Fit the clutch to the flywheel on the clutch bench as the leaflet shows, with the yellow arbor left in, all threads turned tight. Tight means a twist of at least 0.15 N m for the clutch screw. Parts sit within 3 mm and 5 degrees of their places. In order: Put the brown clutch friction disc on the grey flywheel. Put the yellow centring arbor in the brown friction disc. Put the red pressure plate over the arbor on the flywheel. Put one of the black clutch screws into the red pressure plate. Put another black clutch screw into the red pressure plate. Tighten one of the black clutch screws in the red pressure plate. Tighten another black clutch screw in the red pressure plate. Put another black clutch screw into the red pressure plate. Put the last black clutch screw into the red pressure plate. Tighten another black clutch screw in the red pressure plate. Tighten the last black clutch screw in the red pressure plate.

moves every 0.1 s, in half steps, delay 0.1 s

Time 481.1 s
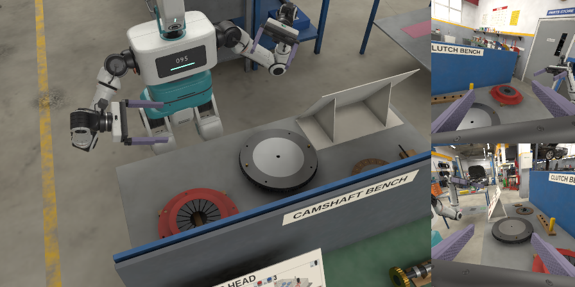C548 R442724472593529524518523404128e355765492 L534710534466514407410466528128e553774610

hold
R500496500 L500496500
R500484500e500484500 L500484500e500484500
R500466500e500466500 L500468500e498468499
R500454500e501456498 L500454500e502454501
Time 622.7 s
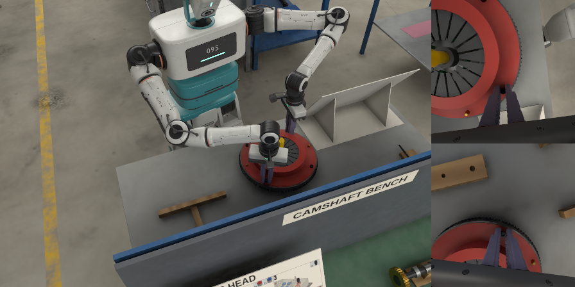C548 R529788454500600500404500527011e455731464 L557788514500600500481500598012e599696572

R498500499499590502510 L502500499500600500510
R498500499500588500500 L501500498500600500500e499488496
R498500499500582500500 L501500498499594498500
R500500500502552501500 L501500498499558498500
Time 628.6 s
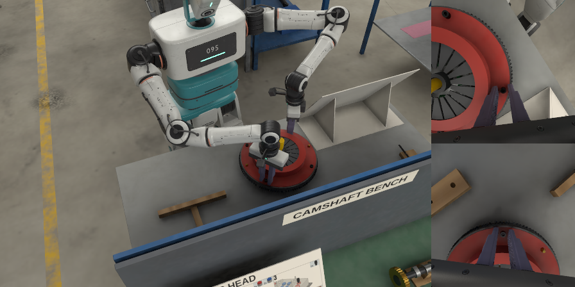C548 R529787454500600500411500546022e455731464 L557787514500600500504500600022e599695571

R500500500501412498500 L500500500500400500500
R500500500501412498500 L500500500499400502500
R498500499500410500500 L500500500499398502500e501504504
R500500500500410500500 L500500500500398500500
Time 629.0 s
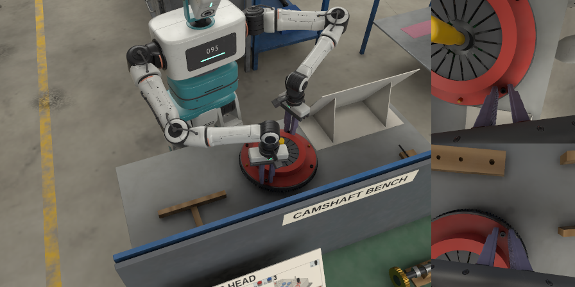C548 R528788454500600500402500480022e454728462 L557788514500600500433500575022e599696572

R500500500500412500500e500492500 L498500499500400500500
R500500500500418500500 L500500500500408500500
R502500501500448500500 L500500500500442500500
hold
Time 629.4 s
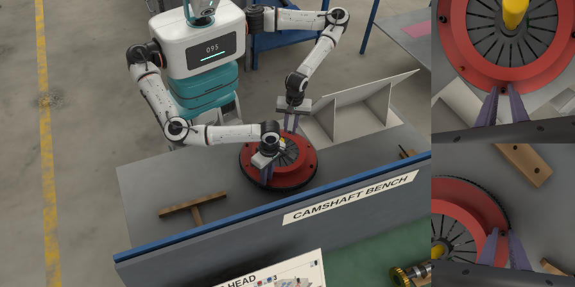C548 R528787454500600500432500427022e454725462 L557787514500600500401500514022e599697572

R500500500
R500500500500500500478 L500500500498500499478
hold
hold
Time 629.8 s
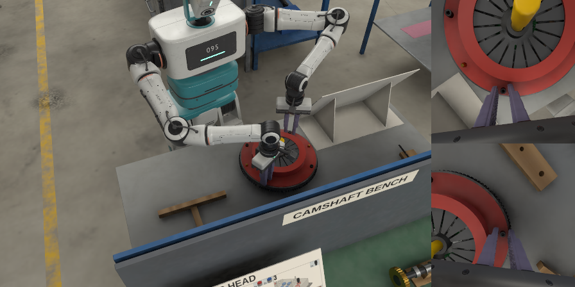C548 R529788453500600500434500424022e454725461 L557787514500600499400500510021e599697572

hold
R498500499500508500500 L500500500502508501500
R498500499500538500500 L500500500501542498500
R498500499500572500500 L500500500501580498500
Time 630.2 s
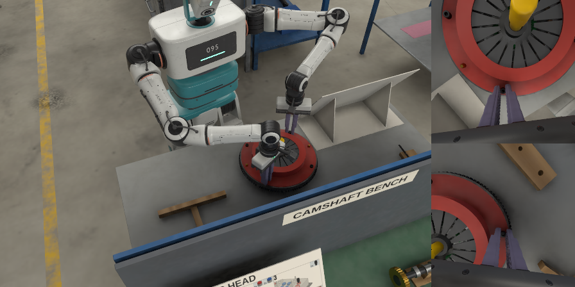C548 R529788454500600500430500429012e454725461 L557787514500600500401500517012e599697572

R498500499500586500500 L500500500500598500500
R498500499500588500500 L500500500500600500500e499492498
R498500499500590500500 L500500500500600500500
R498500499500590500500 L500500500500600500500
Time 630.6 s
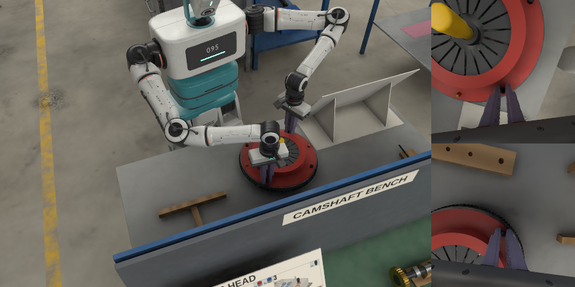C548 R529788454500600500401500485012e454728462 L557787514500600499437500578012e599696572

R498498499500588500500 L502500501501600498500e499490496
R498498499500588500500e506516510 L502500501501602498500
R498498499502590501500 L500500500501602498500
R498498499501590502510 L501500498500600500510
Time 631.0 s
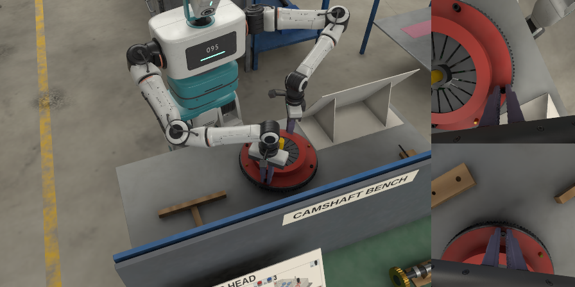C548 R529788454501600500414500551012e455731464 L557787514500600500510500600012e599695571

R498498499499588502500 L501500498500600500500e499494498
R498498499499582502500 L501500498500594500500
R498498499500552500500 L500500500501558498500
L499500502501520498500
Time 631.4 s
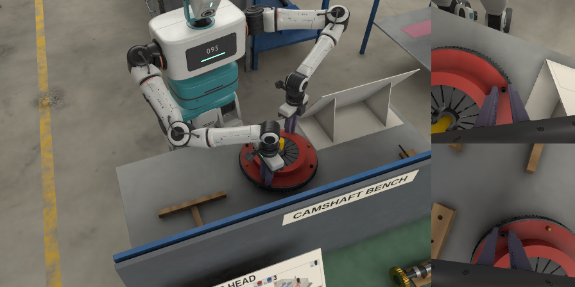C548 R528787453500600500460500592022e456734466 L557787513500600500572500570022e599694571

R502502501500502500500
hold
hold
L500500500
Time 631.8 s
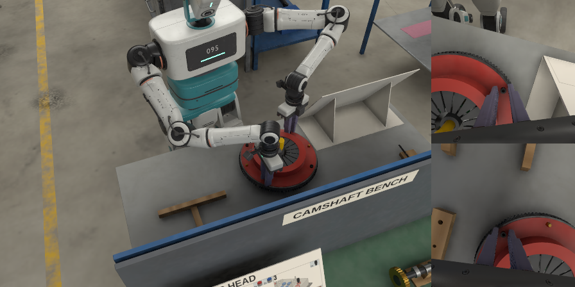C548 R529788453500600500463500593022e456734467 L557788514500600500574500567022e599694571

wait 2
R499500502500462500500 L500500500499458502500
R499500502500424500500 L500500500499414502500e501498502
R501498498500412500500e496484493 L502500501500400500500
R499500498500412500500 L501500498500400500500
